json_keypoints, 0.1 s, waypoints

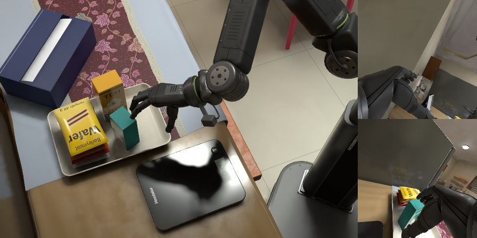R 423 -561 141, 31 -27 -91, 13 -94 32, 71, tips 13 -2 105, 17 81 106, 3 82 105, -11 83 102, -23 83 88. L 400 72 271, 7 -99 -13, -93 -2 -37, 81, tips 13 10 103, 18 -89 104, 3 -89 105, -11 -90 102, -24 -88 86. Camera 867 -301 1024, -46 -20 -86, -40 92 0
{"right": {"points": [386.3, -528.7, 250.7, 417.6, -518.0, 126.7, 429.1, -603.4, 155.6], "thumb": [12.8, -1.8, 105.2], "index": [17.4, 81.5, 105.8], "middle": [3.2, 81.9, 105.3], "ring": [-10.5, 83.0, 102.4], "little": [-23.3, 82.7, 88.1]}, "left": {"points": [391.9, 190.3, 287.0, 353.7, 70.8, 252.6, 447.1, 72.6, 289.8], "thumb": [12.6, 10.3, 103.3], "index": [17.8, -89.0, 104.3], "middle": [3.3, -89.5, 105.3], "ring": [-10.6, -90.1, 102.1], "little": [-23.6, -87.9, 85.7]}}

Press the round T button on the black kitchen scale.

{"right": {"points": [378.3, -499.7, 239.3, 406.2, -485.3, 114.6, 434.5, -567.9, 145.8], "thumb": [12.8, -3.4, 104.2], "index": [17.4, 82.3, 105.8], "middle": [3.2, 82.4, 105.3], "ring": [-10.5, 83.2, 102.3], "little": [-23.2, 82.8, 88.3]}, "left": {"points": [391.8, 191.6, 286.9, 353.7, 72.0, 252.5, 447.1, 73.9, 289.8]}}
